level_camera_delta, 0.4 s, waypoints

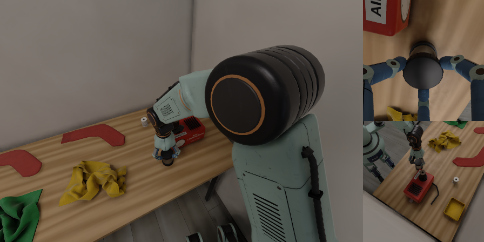R -70 580 356, 0 100 1, 16 1 -99, 52, tips 0 -35 146, 30 17 146, -28 16 146. Camera 657, 0 72 70, 100 0 0

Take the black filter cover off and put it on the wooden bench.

R501504500500499500521t500491500i508505500m491506500
